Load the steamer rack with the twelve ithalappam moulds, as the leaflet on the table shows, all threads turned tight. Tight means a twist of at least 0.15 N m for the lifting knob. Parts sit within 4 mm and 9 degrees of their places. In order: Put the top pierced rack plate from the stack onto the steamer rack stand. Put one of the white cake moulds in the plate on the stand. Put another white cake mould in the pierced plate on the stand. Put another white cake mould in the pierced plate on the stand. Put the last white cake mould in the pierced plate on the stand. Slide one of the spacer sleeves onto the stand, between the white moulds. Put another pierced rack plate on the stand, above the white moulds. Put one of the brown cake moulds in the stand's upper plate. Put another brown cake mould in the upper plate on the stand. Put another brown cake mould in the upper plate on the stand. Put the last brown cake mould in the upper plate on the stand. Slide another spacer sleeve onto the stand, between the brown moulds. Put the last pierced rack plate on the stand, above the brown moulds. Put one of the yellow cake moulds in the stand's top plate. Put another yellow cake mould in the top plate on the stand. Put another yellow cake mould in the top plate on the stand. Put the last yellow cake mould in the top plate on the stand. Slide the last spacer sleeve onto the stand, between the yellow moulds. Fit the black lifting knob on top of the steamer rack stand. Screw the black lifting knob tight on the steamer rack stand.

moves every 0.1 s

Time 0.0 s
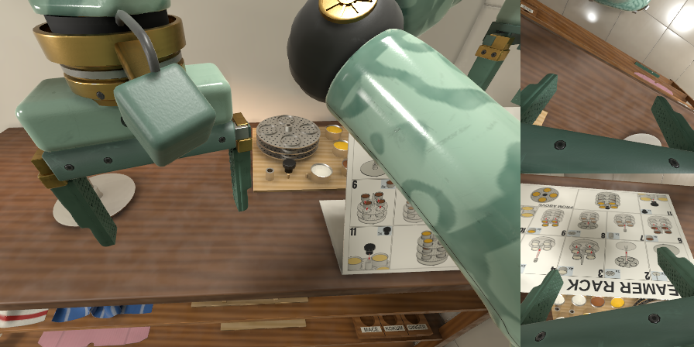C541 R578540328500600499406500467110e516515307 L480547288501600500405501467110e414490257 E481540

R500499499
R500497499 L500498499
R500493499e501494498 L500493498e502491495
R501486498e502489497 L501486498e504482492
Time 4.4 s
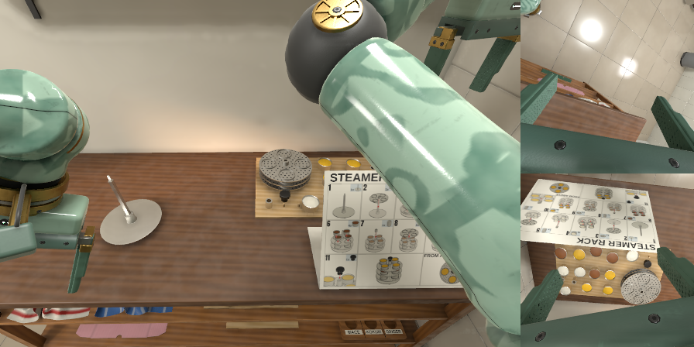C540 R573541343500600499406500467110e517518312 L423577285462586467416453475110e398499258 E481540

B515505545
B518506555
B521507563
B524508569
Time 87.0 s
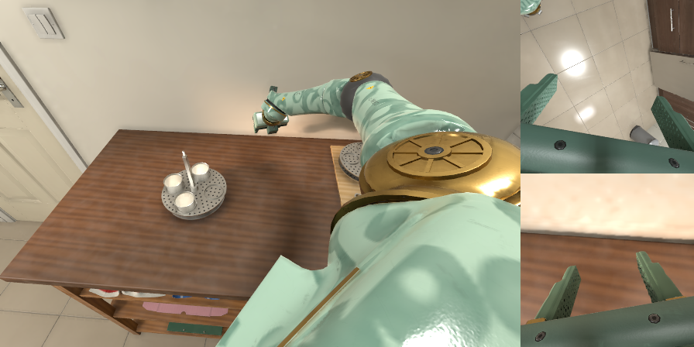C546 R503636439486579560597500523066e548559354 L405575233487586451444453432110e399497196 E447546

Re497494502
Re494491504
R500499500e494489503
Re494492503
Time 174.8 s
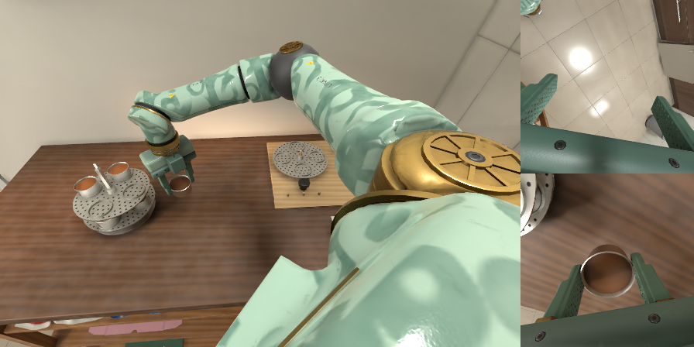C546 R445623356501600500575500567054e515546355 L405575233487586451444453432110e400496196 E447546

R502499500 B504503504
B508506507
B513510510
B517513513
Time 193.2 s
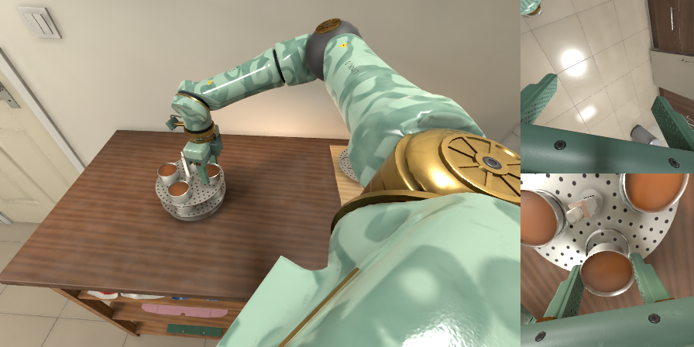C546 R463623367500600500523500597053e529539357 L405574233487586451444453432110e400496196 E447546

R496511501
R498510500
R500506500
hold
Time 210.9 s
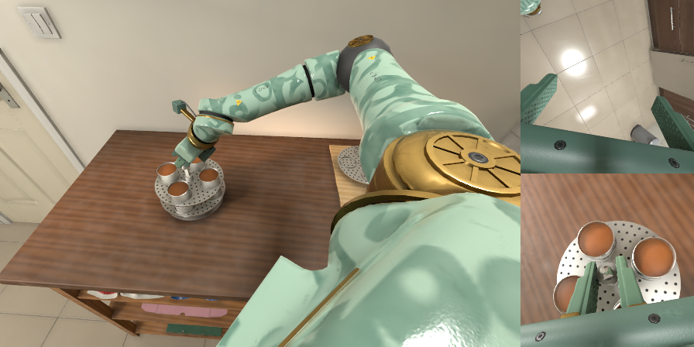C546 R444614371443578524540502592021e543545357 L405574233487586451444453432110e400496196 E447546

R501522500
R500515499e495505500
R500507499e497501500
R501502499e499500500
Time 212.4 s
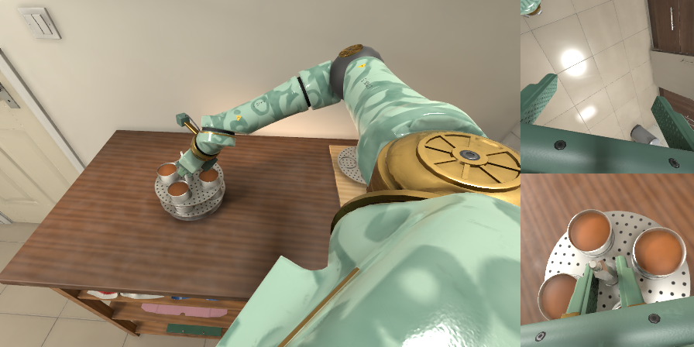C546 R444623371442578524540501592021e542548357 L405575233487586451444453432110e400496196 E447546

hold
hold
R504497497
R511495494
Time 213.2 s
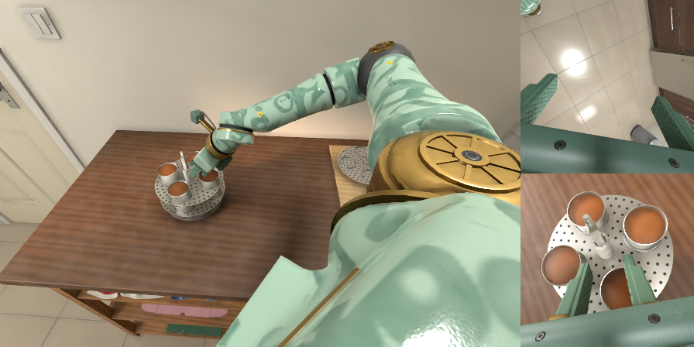C546 R456618368442578524539501592036e555546355 L405575233487586451444453432110e400496196 E447546

R539505533499495499500
R534509542500494499497
R530513545500493499500
R527513546500493499500
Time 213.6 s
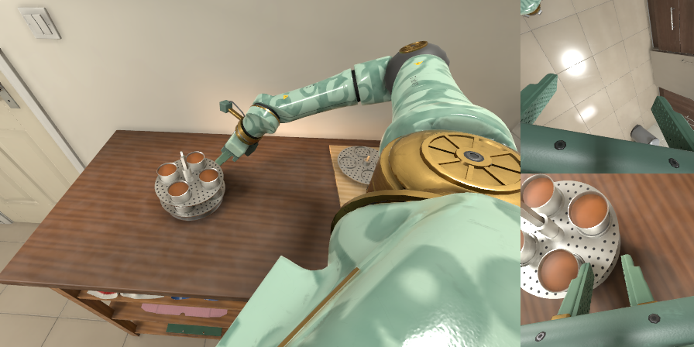C546 R469620382441579520533501595033e564546351 L405575233487586451444453432110e400496196 E447546

R526514546500494500500
R525516546500494500500
R522520542501494500500
R518522535501495500500
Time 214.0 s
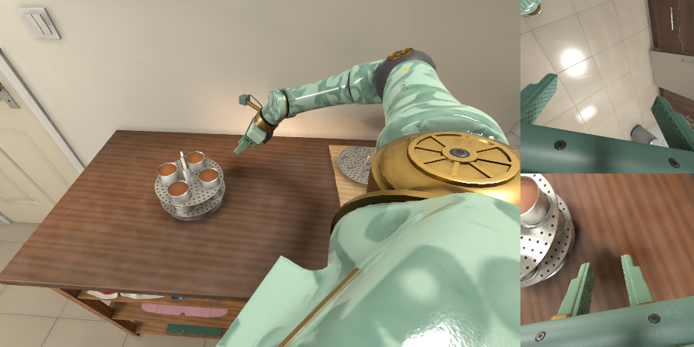C546 R480627402441579514524501597033e560549353 L405574233487586451444453432110e400496196 E447546

R513522525501497500500
R508520514501498500500
R504514505
hold
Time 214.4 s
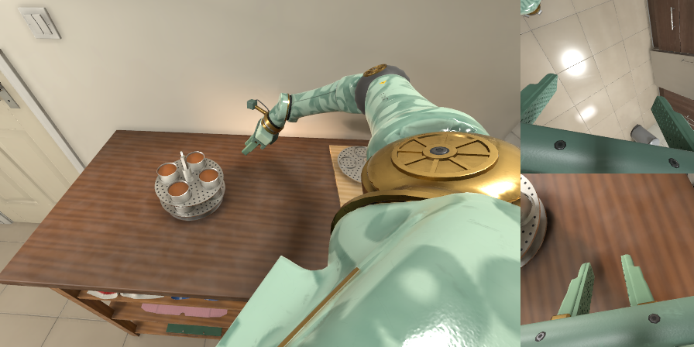C546 R485637411440579512520500598033e554555353 L405575233487586451444453432110e400496196 E447546

R500500500500500500500
R500499500
hold
hold
B498498499
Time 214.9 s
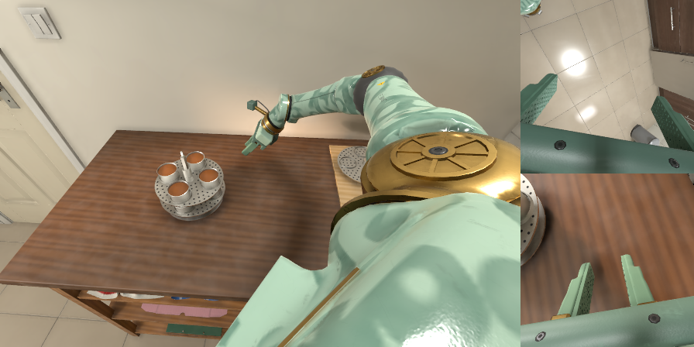C546 R485637411440579512520500598033e554556354 L405575233487586451444453432110e400496196 E447546

B491494495
B483489490
B476484486
B470479483
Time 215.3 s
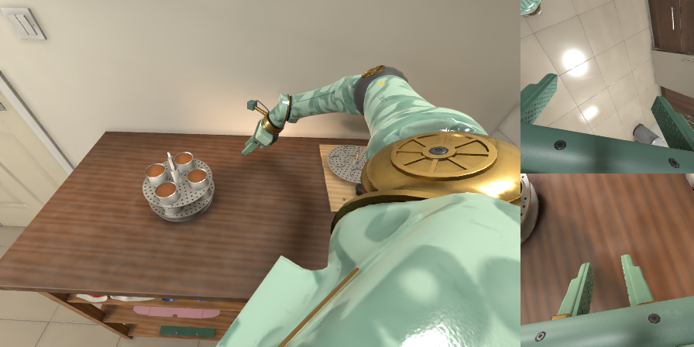C546 R486637411440579512520500598033e557556353 L405575233487586451444453432110e402496197 E447546

B466477481
B465477481
B467478482
B472481484
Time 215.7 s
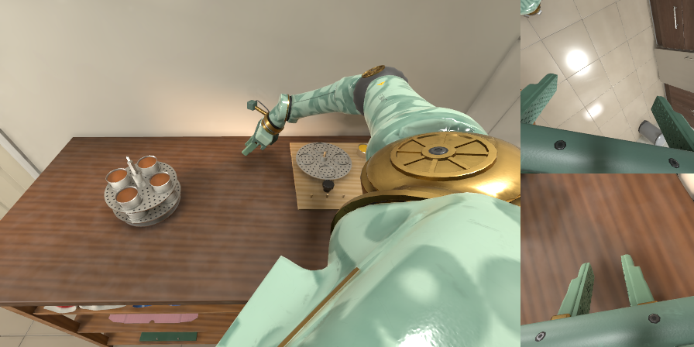C546 R485637411440579512520500598033e553556354 L405574233487586451444453432110e399496196 E447546

B478485488
B486490492
B493495496
B494495497
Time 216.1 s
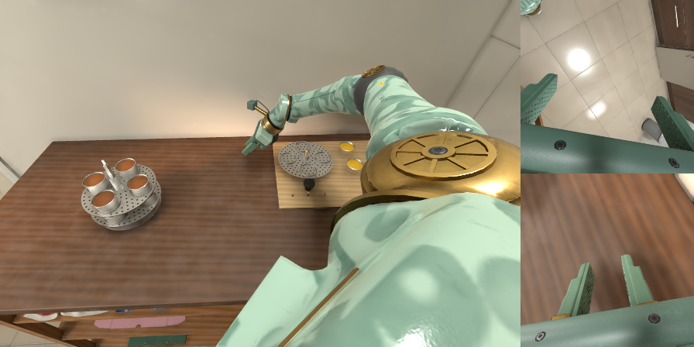C546 R485637411440579512520500598033e553556353 L405574233487586451444453432110e399496196 E447546

B489490494
B482484489
B476480485
B471476483
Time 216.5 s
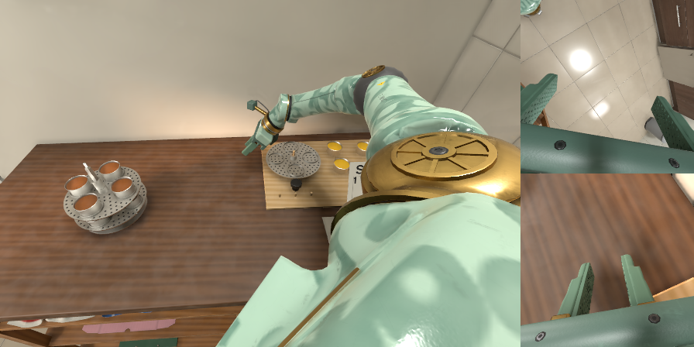C546 R486637411440579512520500598033e557556353 L405575233487586451444453432110e402496197 E447546

B470475483
B470475483
B472477484
B476480486
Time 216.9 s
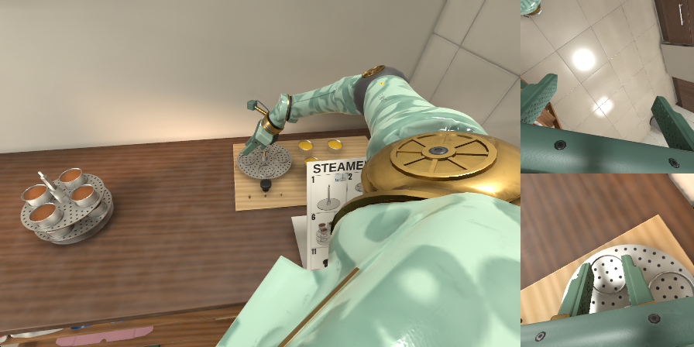C546 R485637411440579512520500598033e554556353 L405574233487586451444453432110e400496196 E447546

B482485490
B490491494
hold
hold
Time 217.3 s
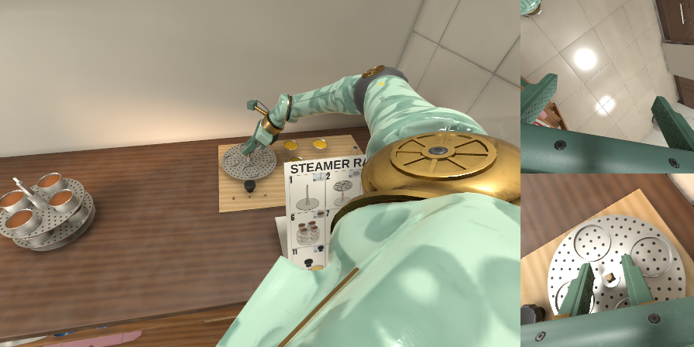C546 R485637411440579512520500598033e553556354 L405574233487586451444453432110e399496196 E447546

hold
hold
hold
hold
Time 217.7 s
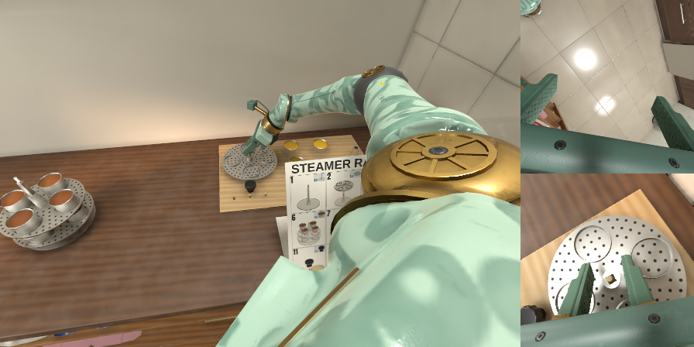C546 R485637411440579512520500598033e553556354 L405574233487586451444453432110e399496196 E447546

hold
hold
hold
R502503499
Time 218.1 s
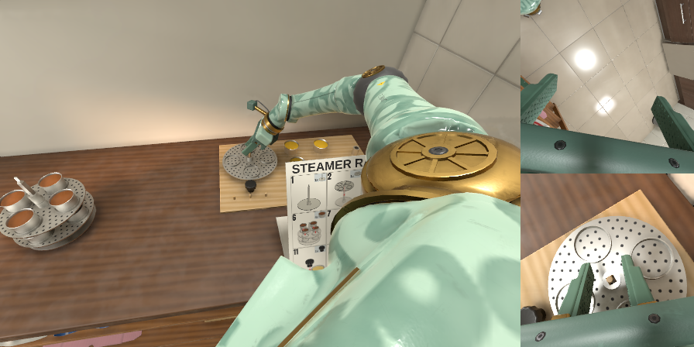C546 R485637411440579512520500598033e554556354 L405575233487586451444453432110e400496196 E447546

R504508498500500501500
R503514498
R502517499
R501515499
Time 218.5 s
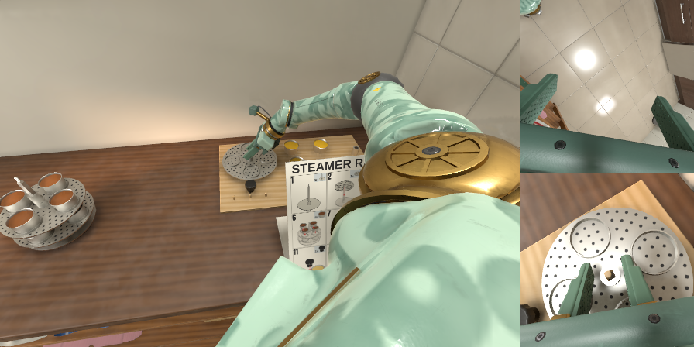C546 R486642411439579512520500598033e553559353 L405575233487586451444453432110e400496196 E447546

R501512499
R501507500
hold
hold
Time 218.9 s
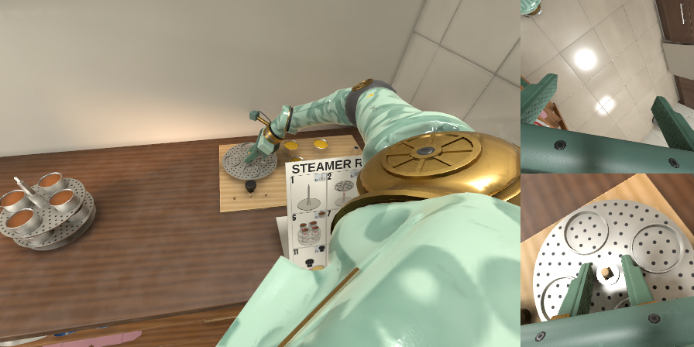C546 R487646411439579512520500598033e551561353 L405575233487586451444453432110e400496196 E447546

hold
R500499499500500500467
hold
hold
hold
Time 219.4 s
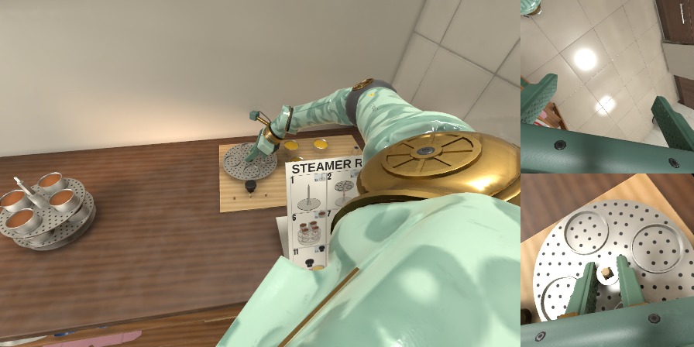C546 R487646410439579512520500598023e551561353 L405575233487586451444453432110e400496196 E447546

R500495500
R500488500
R500477500
R500466499
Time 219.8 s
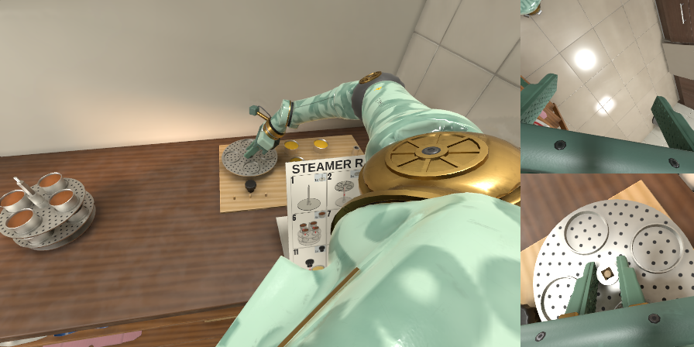C546 R487641411440579512520500598023e553558353 L405575233487586451444453432110e400496196 E447546

R495460494500501500500
R485459484500504500500
R475463475500505501500
R469467470500506501500
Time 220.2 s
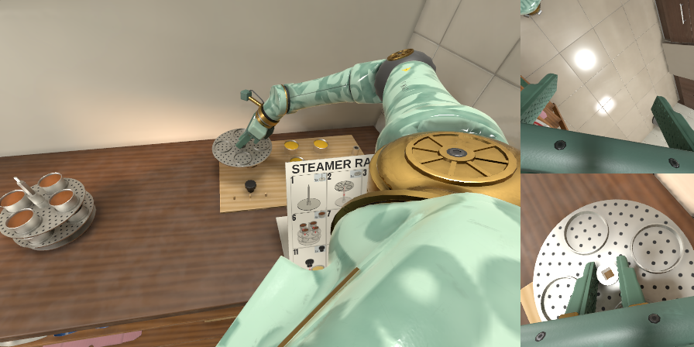C546 R479624403440578516525500597023e561549352 L405575233487586451444453432110e400496196 E447546

R467470469499506500500
R467471469499507500500
R467472468500507501500
R466472468500507501500
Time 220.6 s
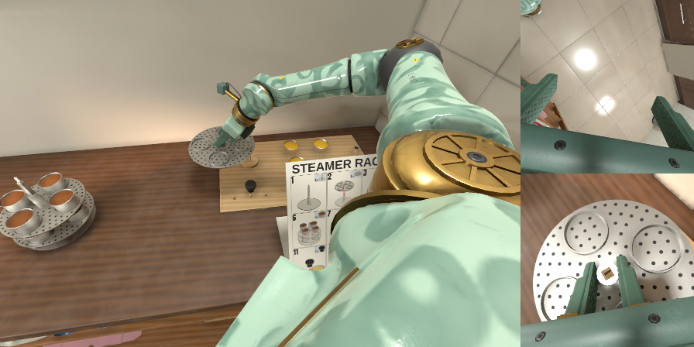C546 R465612390441578521535500594023e562544352 L405575233487586451444453432110e400496196 E447546

R466472468500507501500e484491506
R466473469500507500500
R468474470500507500500
R471476472499506500500
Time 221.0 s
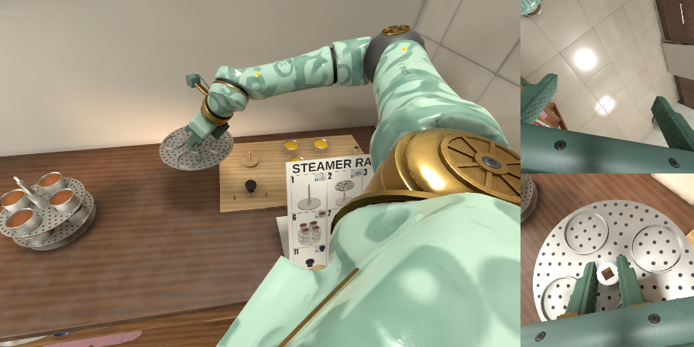C546 R453602379444578526543501590023e554541355 L405574233487586451444453432110e400496196 E447546

R477480478500505501500
R483486484500503501500
R490491489500502501500
R496495495
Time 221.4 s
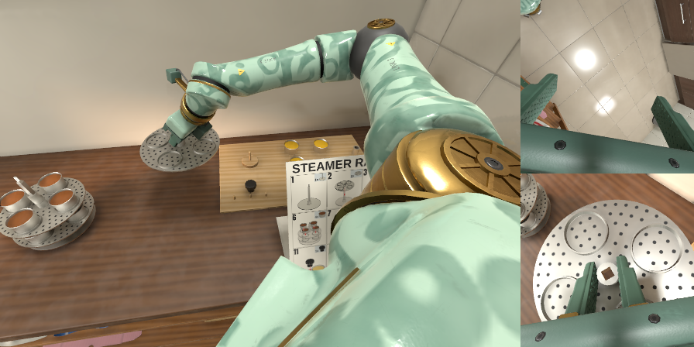C546 R446596371445578529548501588023e548539356 L405574233487586451444453432110e400496196 E447546

hold
hold
hold
B503502502
B507506504
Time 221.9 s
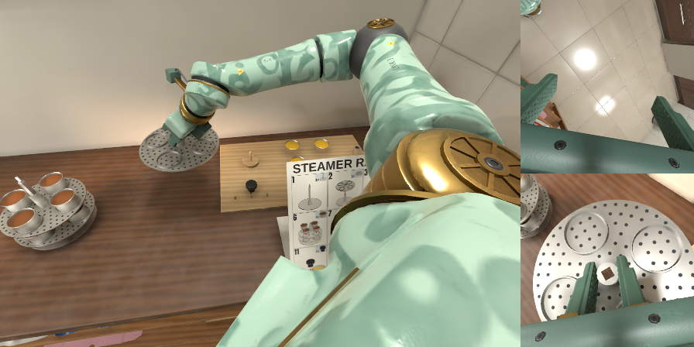C546 R445596371444578529548502588023e547539356 L405574233487586451444453432110e399496196 E447546

B512511507
B517516510
B522519513
B524521515
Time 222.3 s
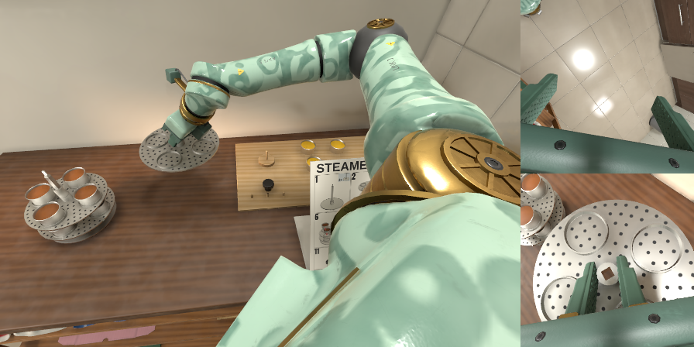C546 R445596371444578529548502588023e547539356 L405574233487586451444453432110e400496196 E447546

B525522515
B526522515
B525522515
B522520514
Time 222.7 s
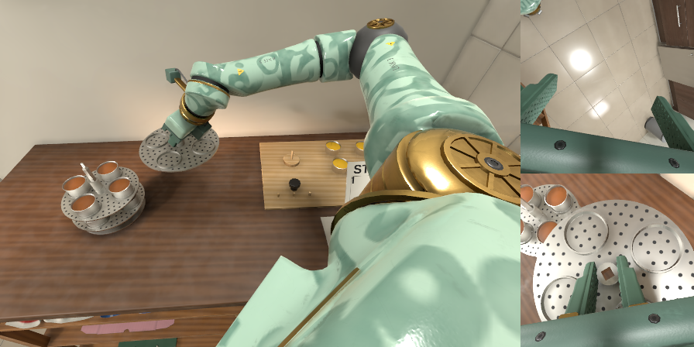C546 R445596371445578529548501588023e550539356 L405574233487586451444453432110e402496196 E447546

B519517511
B515513509
B510509506
B505504503
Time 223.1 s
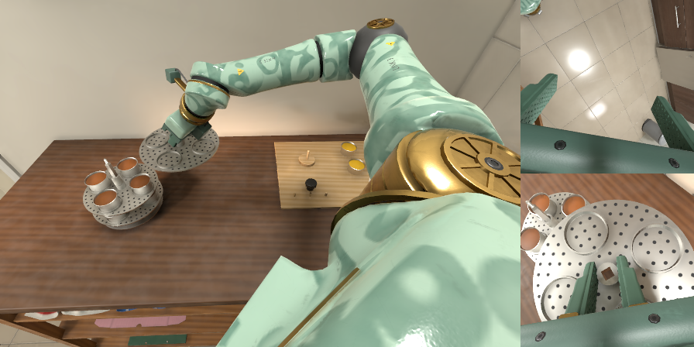C546 R446596371445578529548501588023e548539356 L405574233487586451444453432110e401496196 E447546

B504503502
B507505504
B512508506
B516511509
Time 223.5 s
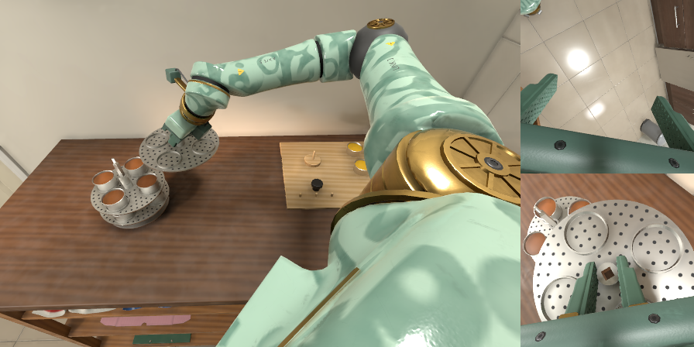C546 R445596371444578529548502588023e548539356 L405574233487586451444453432110e400496196 E447546

B520515511
B523517513
B525518514
B526519515
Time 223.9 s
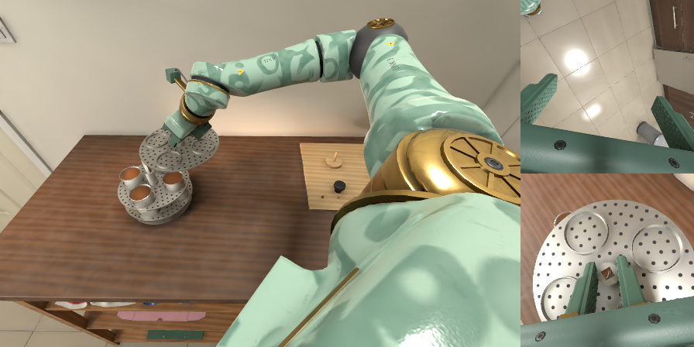C546 R445596371444578529548501588023e547539356 L405574233487586451444453432110e400496196 E447546

B526519515
B525518514
B522516512
B518513510
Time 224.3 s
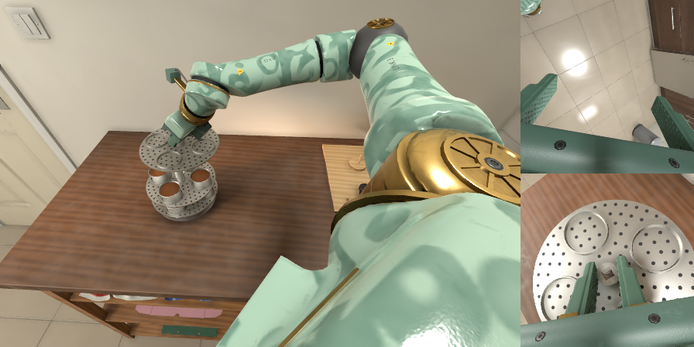C546 R446596371445578529548501588023e549539356 L405574233487586451444453432110e401496196 E447546

B514510508
B510507506
hold
hold
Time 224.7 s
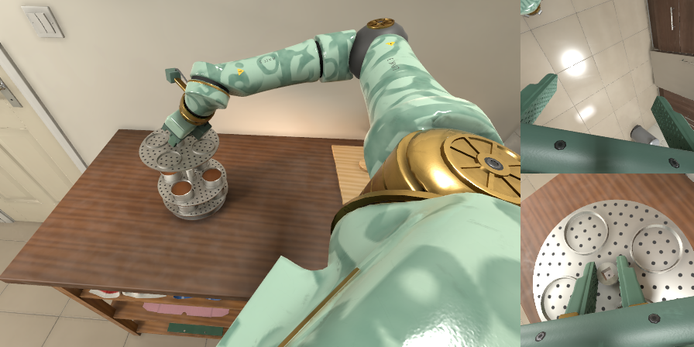C546 R446596371445578529548501588023e548539356 L405574233487586451444453432110e400496196 E447546

hold
hold
hold
hold
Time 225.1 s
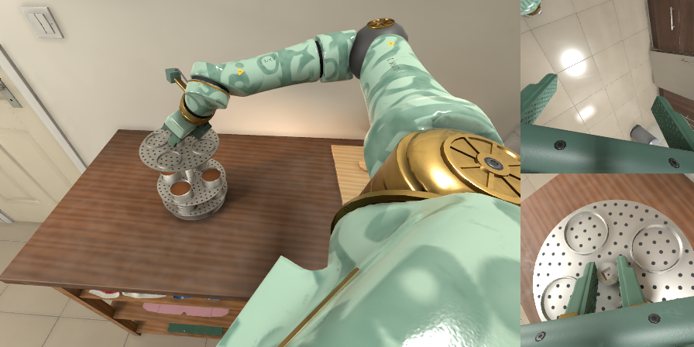C546 R445596371445578529548501588023e547539356 L405574233487586451444453432110e400496196 E447546

hold
hold
hold
hold
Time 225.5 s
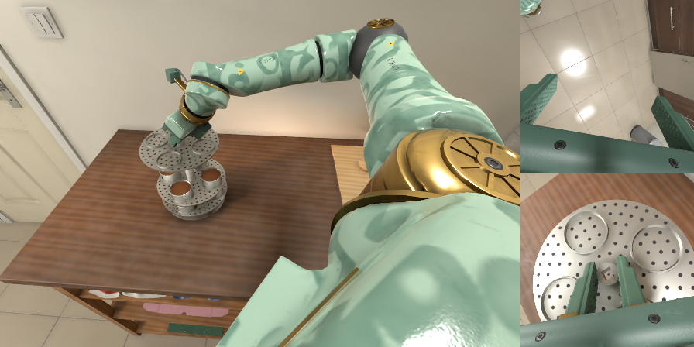C546 R445596371445578529548501588023e547539356 L405574233487586451444453432110e400496196 E447546

R501505500
R503511500
R503514500500501499500
R502513500
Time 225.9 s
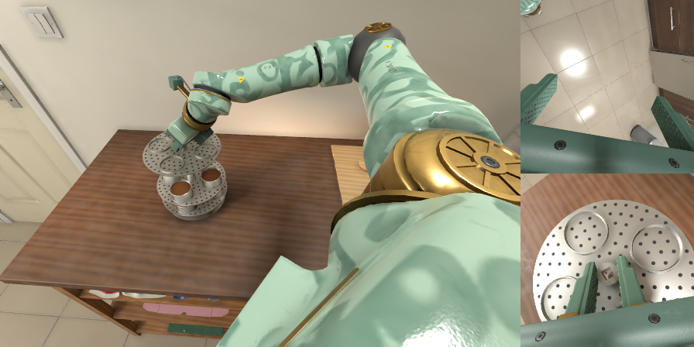C546 R446601371445578529549501587023e547540356 L405574233487586451444453432110e400496196 E447546

R501514499
R501514500
R501514500
R500514499
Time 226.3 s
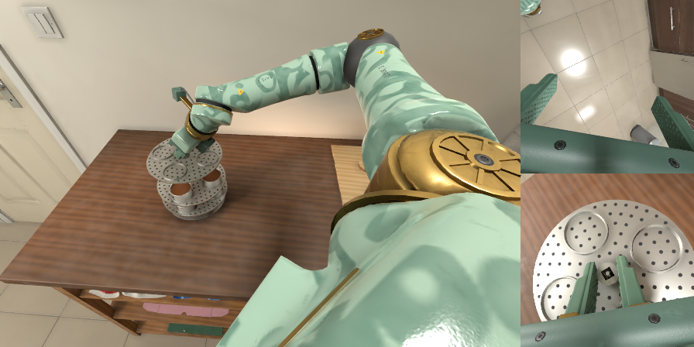C546 R446607371445579529549501587023e546542356 L405574233487586451444453432110e400496196 E447546

R500518499
R500521499
R501519499
R501514499
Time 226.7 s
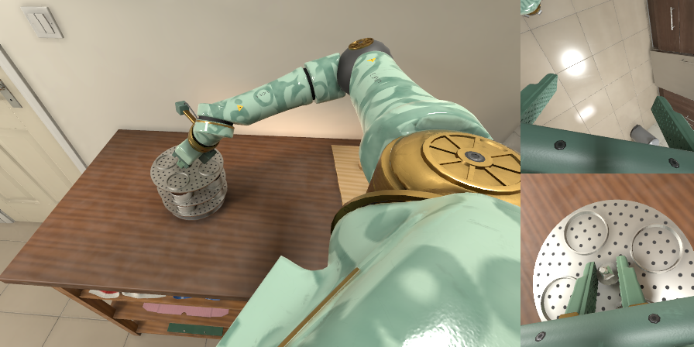C546 R446615371445578529549501587023e544546357 L405574233487586451444453432110e400496196 E447546

R501507499
hold
hold
R500500499500500500513
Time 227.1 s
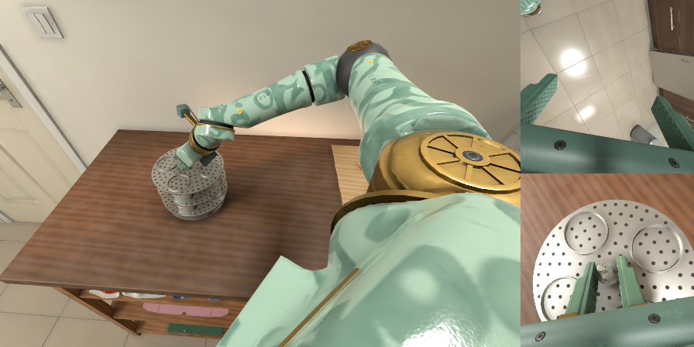C546 R446617371445578530549501587023e544547357 L405574233487586451444453432110e400496196 E447546

hold
hold
hold
R502499499
R507496496
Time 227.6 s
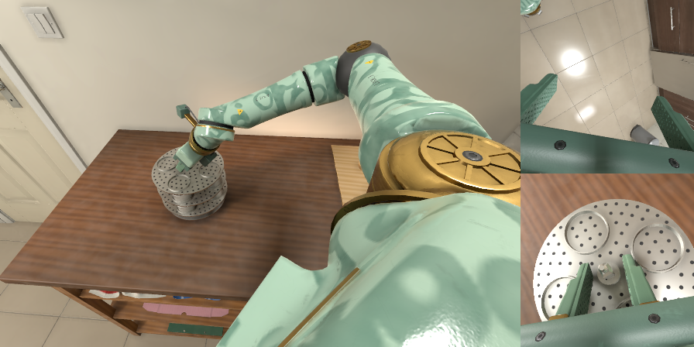C546 R446617371445578529549501587036e544547357 L405574233487586451444453432110e400496196 E447546

R514492493
R524487488500499500500
R534486487499498498500
R542493499497495494500
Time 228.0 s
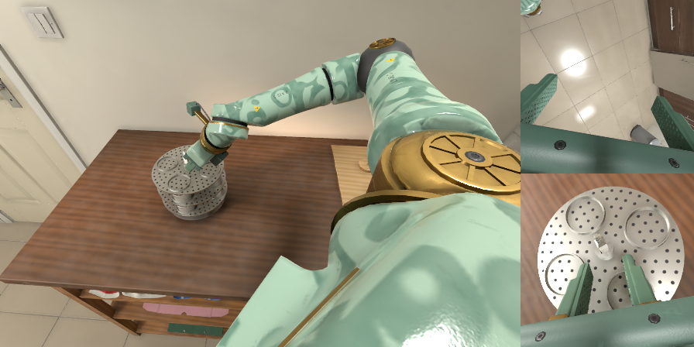C546 R456612367446579529548501588036e554545355 L405574233487586451444453432110e400496196 E447546

R547502515494492489500
R547509527493490486500
R544511533493489486530
R541513535494488485500
